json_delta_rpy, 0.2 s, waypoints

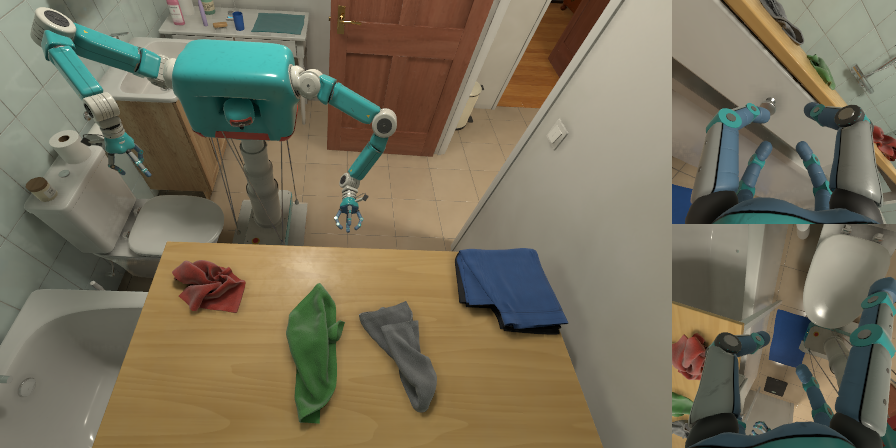R 399 -303 1057, 17 -1 -99, -86 49 -15, 45, tips 0 -29 123, 96 0 109, 0 29 124, -95 0 110. L 423 453 795, 99 0 -15, 15 0 99, 53, tips 0 37 122, 29 0 121, 0 -29 122, -29 0 121. Base. Camera 1158 375 1881, -57 2 -82, -3 100 4

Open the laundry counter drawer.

{"right": {"position": {"x": 0.3, "y": -0.5, "z": -0.2}, "thumb": {"thumb_x": 0.0, "thumb_y": -0.8, "thumb_z": -0.4}, "index": {"index_x": -1.5, "index_y": 0.0, "index_z": 1.2}, "middle": {"middle_x": 0.0, "middle_y": 0.1, "middle_z": 0.0}, "ring": {"ring_x": -2.0, "ring_y": 0.0, "ring_z": -2.0}}, "left": {"position": {"x": 16.1, "y": 2.6, "z": -18.2}, "rotation": {"roll": 0.0, "pitch": -1.4, "yaw": 0.0}, "grip": 0.48, "thumb": {"thumb_x": 0.0, "thumb_y": 0.7, "thumb_z": 0.9}, "index": {"index_x": 7.5, "index_y": 0.0, "index_z": 2.0}, "middle": {"middle_x": 0.0, "middle_y": -7.9, "middle_z": 2.0}, "ring": {"ring_x": -6.9, "ring_y": 0.0, "ring_z": 2.0}}}
